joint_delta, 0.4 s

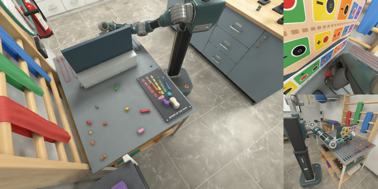R joints 140 142 -84 76 76 -87 -16, 79 -706 873, 30 28 -91, 67 -74 -1, 17, tips 16 23 124, 16 67 126, 7 43 68, -9 41 60, -21 41 55. Torso joints 638. Base. Camera 922 -567 1692, -48 7 -88, 18 98 -2

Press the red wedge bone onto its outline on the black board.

R500501500503500500501485t500505499i501494499m500500500r500500500l500499500 B514521473
